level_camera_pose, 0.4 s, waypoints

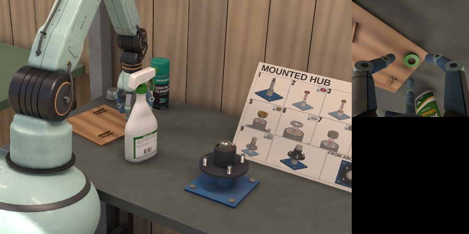R -120 808 1706, 0 100 -1, 78 0 -62, 73, tips 0 -45 146, 38 22 146, -38 22 146. Base. Camera 856, 1 43 90, 100 -2 0
R470702677500600499578500438073t500500500i500500500m500500500 B500500500

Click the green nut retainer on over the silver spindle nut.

R470704677500600499578500438064t500504500i496498500m504497500
